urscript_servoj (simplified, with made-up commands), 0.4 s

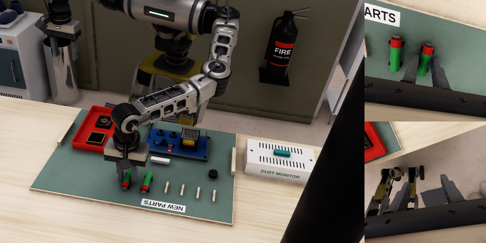R joints 129 66 -116 130 108 -88 50, 323 -245 1024, 0 0 -100, 17 -98 0, 60. L joints 80 17 -85 50 81 -85 48, 589 154 873, 0 0 -100, 26 -96 0, 26. Torso joints 403. Camera 1172 513 1614, -74 -27 -62, -40 91 8
right: servoj([2.2441, 1.1441, -2.0213, 2.2654, 1.8836, -1.5380, 0.8805])
right: rq_move(117)
left: servoj([1.3958, 0.3024, -1.4835, 0.8720, 1.4173, -1.4866, 0.8343])
left: rq_move(195)
set_torso([0.403])

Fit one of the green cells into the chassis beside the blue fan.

right: servoj([2.2439, 1.1449, -2.0215, 2.2651, 1.8833, -1.5381, 0.8796])
left: servoj([1.3950, 0.3009, -1.4838, 0.8695, 1.4165, -1.4853, 0.8336])
left: rq_move(218)
